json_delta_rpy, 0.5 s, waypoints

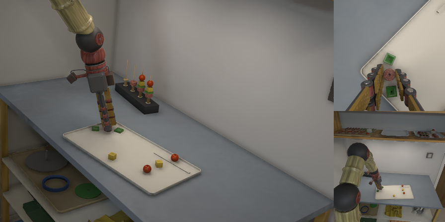R 620 100 31, 24 -10 -97, -38 -92 0, 25. Base. Camera 134 -1196 691, 43 81 -40, 90 -42 12

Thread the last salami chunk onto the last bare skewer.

{"arm": {"position": {"x": 0.8, "y": 0.6, "z": 21.0}, "grip": 0.10}, "base": {"forward": -0.1, "left": 0.1, "turn_left": 0.0}}
